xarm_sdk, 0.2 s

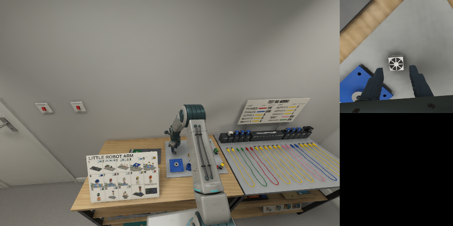R 606 26 68, 0 0 -100, 77 -64 0, 42. Base. Camera 10 139 858, 81 -10 -57, -12 -99 0
arm.set_servo_cartesian([606.3, 25.8, 68.4, 180.0, -0.1, 50.0])
arm.set_gripper_position(325)
base.move(0.0, 0.0, 0.0)

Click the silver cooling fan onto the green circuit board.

arm.set_servo_cartesian([605.5, 26.0, 41.3, 180.0, 0.0, 50.0])
